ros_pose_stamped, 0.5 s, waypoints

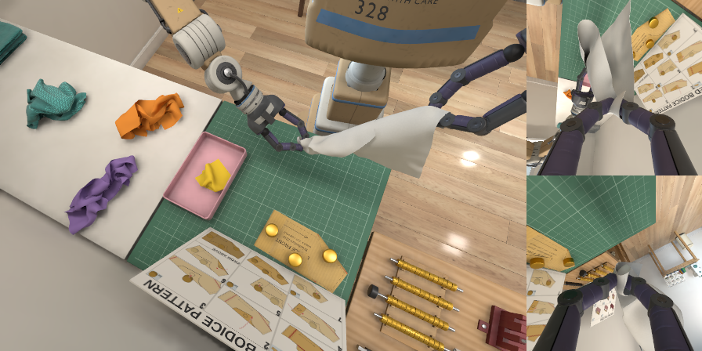R 396 -161 975, 19 74 -64, -76 53 39, 0, tips 0 -3 146, 0 11 149. L 432 23 1211, 15 -53 -83, 96 26 0, 0, tips 0 6 146, 0 -5 148. Base. Camera 674 -141 1522, -32 -15 -94, -24 97 -7
right_pose: {position: {x: 0.3956, y: -0.1612, z: 0.9745}, orientation: {x: -0.349, y: 0.836, z: 0.338, w: 0.254}}
right_gripper: {position: 0.0000}
right_thumb: {thumb_x: 0.0000, thumb_y: -0.0027, thumb_z: 0.1461}
right_index: {index_x: 0.0000, index_y: 0.0111, index_z: 0.1490}
left_pose: {position: {x: 0.4316, y: 0.0228, z: 1.2113}, orientation: {x: 0.581, y: 0.761, z: -0.175, w: 0.229}}
left_gripper: {position: 0.0000}
left_thumb: {thumb_x: 0.0000, thumb_y: 0.0057, thumb_z: 0.1457}
left_index: {index_x: 0.0000, index_y: -0.0048, index_z: 0.1478}
base: {forward: 0.0000, left: 0.0000, turn_left: 0.000}

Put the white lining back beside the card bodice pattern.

right_pose: {position: {x: 0.4012, y: -0.1204, z: 0.9547}, orientation: {x: -0.350, y: 0.820, z: 0.363, w: 0.270}}
right_thumb: {thumb_x: 0.0000, thumb_y: 0.0191, thumb_z: 0.1332}
right_index: {index_x: 0.0000, index_y: -0.0261, index_z: 0.1262}
left_pose: {position: {x: 0.4235, y: -0.0036, z: 1.2323}, orientation: {x: 0.560, y: 0.788, z: -0.149, w: 0.211}}
left_thumb: {thumb_x: 0.0000, thumb_y: -0.0192, thumb_z: 0.1300}
left_index: {index_x: 0.0000, index_y: 0.0342, index_z: 0.1193}
